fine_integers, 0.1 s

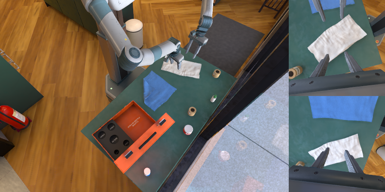R 520 27 95, 5 28 -96, -99 17 0, 60. L 549 184 95, -3 -28 -96, -99 15 -1, 60. Base. Camera 880 -758 1103, -32 38 -87, 77 63 -1
51991,2698,9536,-18816,22228,2703,6039,54857,18383,9479,19072,-22100,2780,6033,0,0,0

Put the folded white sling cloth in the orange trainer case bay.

53724,2717,9228,-21211,20126,3210,6039,53103,18171,9153,21282,-19979,3282,6033,-3,4,4
